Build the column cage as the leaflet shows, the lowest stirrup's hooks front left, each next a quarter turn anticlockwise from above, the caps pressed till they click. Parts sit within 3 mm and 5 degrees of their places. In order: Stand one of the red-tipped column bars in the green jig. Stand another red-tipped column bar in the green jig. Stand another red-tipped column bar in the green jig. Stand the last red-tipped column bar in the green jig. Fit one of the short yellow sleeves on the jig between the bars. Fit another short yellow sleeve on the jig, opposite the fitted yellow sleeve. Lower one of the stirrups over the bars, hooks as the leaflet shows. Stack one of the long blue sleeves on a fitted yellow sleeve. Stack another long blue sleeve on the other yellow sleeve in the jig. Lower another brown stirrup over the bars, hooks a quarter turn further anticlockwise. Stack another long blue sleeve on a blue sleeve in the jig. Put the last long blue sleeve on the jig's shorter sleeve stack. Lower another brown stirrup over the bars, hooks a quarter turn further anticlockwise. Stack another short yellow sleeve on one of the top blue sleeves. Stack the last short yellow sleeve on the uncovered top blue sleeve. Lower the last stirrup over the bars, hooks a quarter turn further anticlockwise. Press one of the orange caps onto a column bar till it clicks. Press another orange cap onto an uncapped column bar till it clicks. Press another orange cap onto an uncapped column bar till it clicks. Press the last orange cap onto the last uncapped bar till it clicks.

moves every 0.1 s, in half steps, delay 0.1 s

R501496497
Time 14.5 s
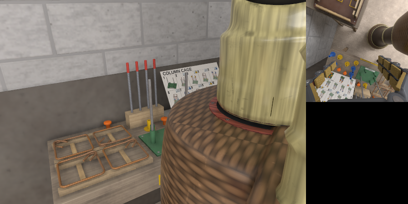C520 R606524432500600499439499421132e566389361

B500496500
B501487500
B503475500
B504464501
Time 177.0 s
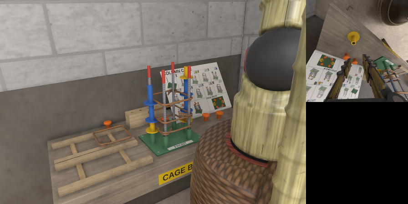C520 R612596488446581521462499408038e608462416

R506550500
R501526497
hold
hold
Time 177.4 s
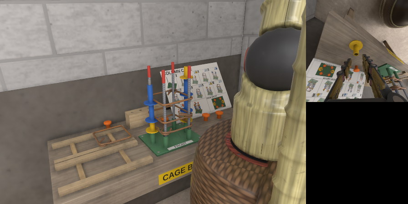C520 R615607489446581522461499408038e612470420

hold
hold
R499516503
R495536504
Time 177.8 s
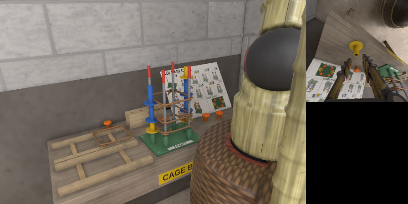C520 R615607489447582522461500408038e612470420

R494550502
R498546501500500500462
R501536497
R501524497
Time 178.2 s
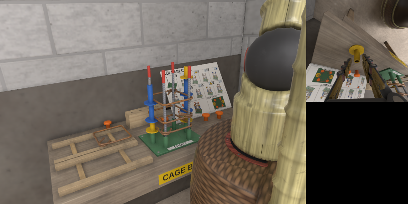C520 R614616490446582522461499408038e613476423

R502510499
hold
hold
hold
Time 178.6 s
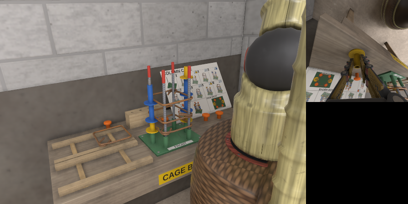C520 R614620490446582522461499408021e614479424

hold
R499460496
R494422496500502500500
R480384493497508497500
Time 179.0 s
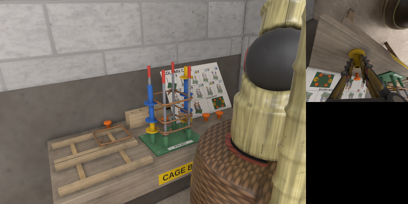C520 R614619490446582522461499408021e614478423

R462374485494514496500
R444370483492520495500
R432376479492524495500
R422382477490528495500
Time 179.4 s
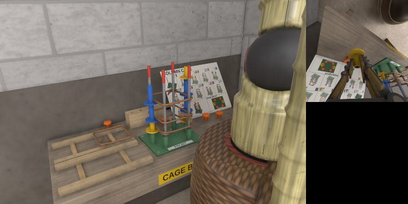C520 R609598488451584524454499411021e603457414

R417386474492530495500
R415388475492530495500
R415388475492532495500
R415388475492534497500
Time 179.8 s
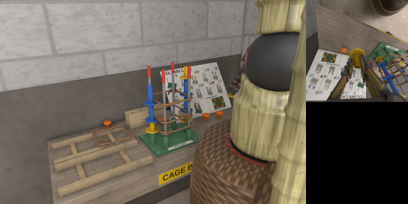C520 R591573483462588529435497424021e585437398

R414390471494534496500
R409394471496534495500
R405396470496536495500
R403404471497538497500
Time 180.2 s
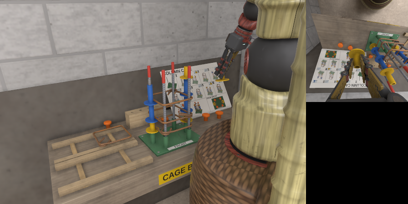C520 R574552478473590533419497442021e570423378

R403412471499538496500
R406426472499538498500
R410436473502536499500
R412448472502534499500
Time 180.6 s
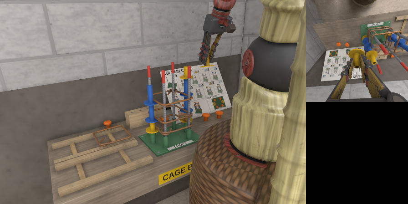C520 R555536473487592538406501466021e562415359

R414456473504534499500
R413462474504534499500
R410472473504536500500
R406478472507538502500
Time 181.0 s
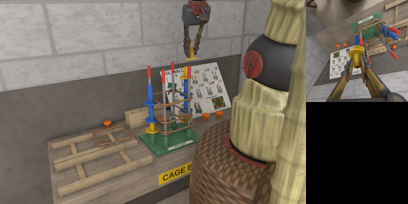C520 R540528468497591542401503486021e562414350

R396488470511540500500
R390494465511544502500
R383506464513546501500
R381518465516546502500
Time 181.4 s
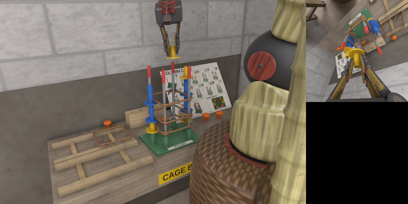C520 R520524463511588546401505513021e561415354

R398538469516540502500
R424552476512530504500
R459556484508516503500
R484548493503506503500
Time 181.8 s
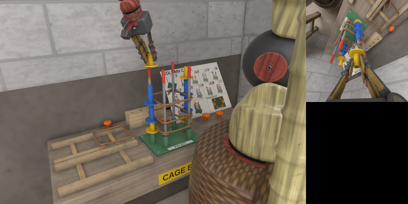C520 R498530457525583550409502542021e547419364

R501528497
Re496516506
hold
hold
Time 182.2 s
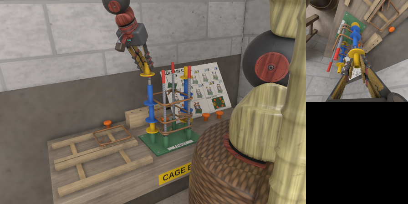C520 R494538455527582551411500546021e543421367

hold
hold
hold
R504498500
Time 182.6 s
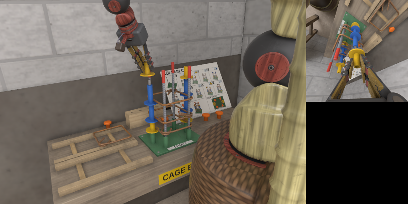C520 R494538455527582551411500546021e543421367

R505498502
hold
hold
hold
R506508500
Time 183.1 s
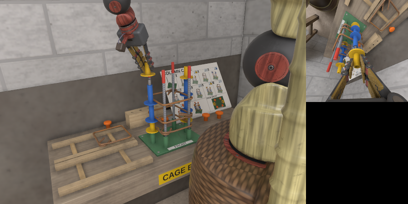C520 R494539456527582551411500546021e543421367

R511520500502500499500
R511524500
R506520500
R502520499
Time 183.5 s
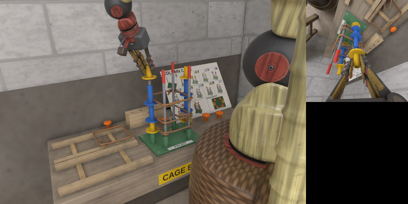C520 R495542456527581551411500547021e542422368

R502524499
R502524499
R502520499
R504512499
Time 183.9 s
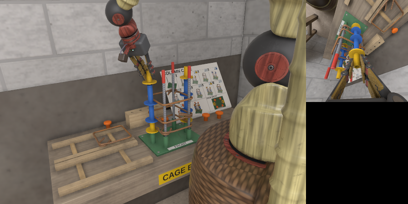C520 R495547456527581551412500547021e539424369

hold
hold
hold
hold
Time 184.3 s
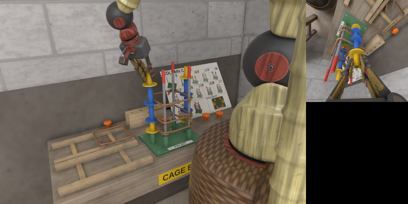C520 R495549456527581551411500546021e539424370

R503498501500500500517
hold
hold
R502498499
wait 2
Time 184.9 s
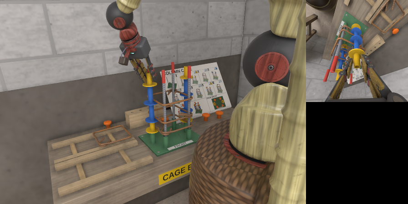C520 R495549456527581551411500546033e539425370

hold
hold
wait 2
R489478472
R472458444499498498477
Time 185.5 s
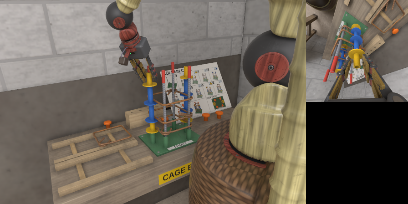C520 R495549456527581551411500546038e539425370

R451450424493486494500
R441462424484472487500
R442488450473456480500
R447512480467444476500
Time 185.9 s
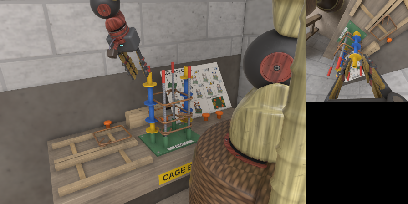C520 R485541441525583550406508534037e541422364

R456528502465438477500
R461534509468436478500
R465536514469436480500
R467540515471434481500
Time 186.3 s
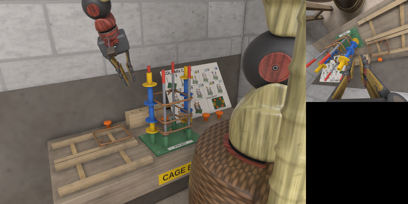C520 R477546441521589541403525495015e534422368

R467540519473434485500
R469542519473432487500
R469542520474432489500
R469542520475432490500
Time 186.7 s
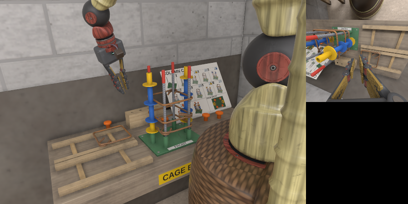C520 R469556445515594530424530443015e526425376

R469544520476432492500
R469542520476430492500
R469542520479428495500
R467542521480428497500
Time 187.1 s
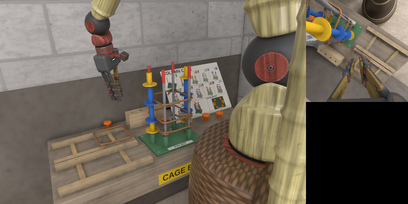C520 R462566449510598518461521410015e519430385

R469542520480428499500
R469542520481428501500
R469542520482428505500
R469544519483428507500
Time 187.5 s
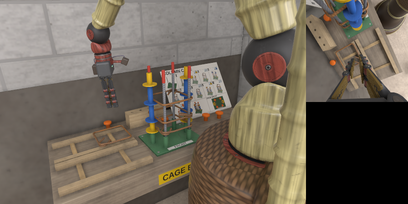C520 R455575453504600508509507401015e513436394

R469546519486428508500
R469548519487428510500
R469552520487428511500
R469554519488428513500
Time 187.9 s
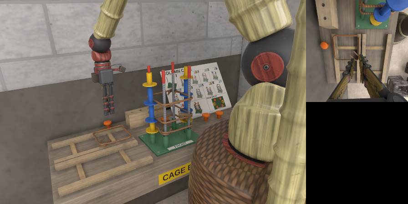C520 R448585457498600497555499417015e507445403

R469562519489428515500
R469568519491430516500
R474576516493440516500
R479576512494452513500
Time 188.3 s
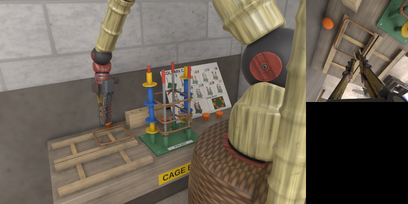C520 R441598461492599486588500452015e502457413

R490566506497470510500
R496548501500486506500
R501524497
R501506497501500502500
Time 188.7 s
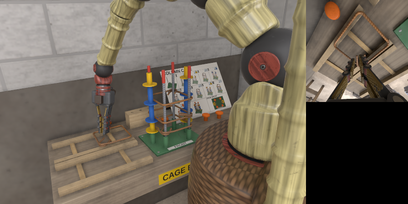C520 R439611463490598482595504469015e498469419

R501498497
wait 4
R501496497
hold
hold
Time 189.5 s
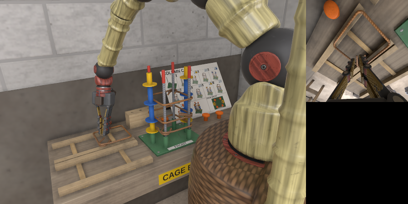C520 R439611463489598483595505469015e498470419

hold
R499516496
R495534493500500500485
R497542493
R499530498
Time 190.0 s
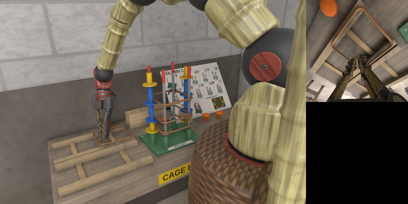C520 R438616462490598482595504469015e496472420

R504514499
hold
hold
R502496499
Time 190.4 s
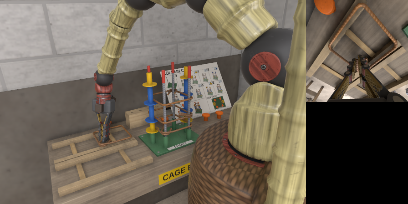C520 R438619462489598482595505469007e496475421

hold
hold
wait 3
R502488499
R502476499
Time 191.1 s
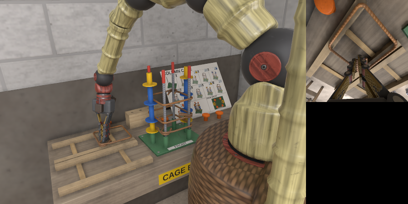C520 R438619462490598482595505469007e495475421

R502458499
R502444499
R502430499
R502416499
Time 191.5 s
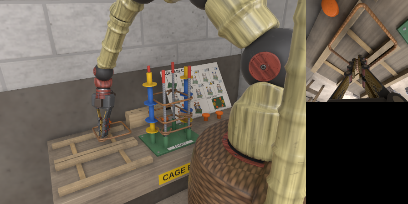C520 R438612462489598483595505469007e497471419

R502402499
R504390499499502498500
R507380502499504498500
R511374502499506498500
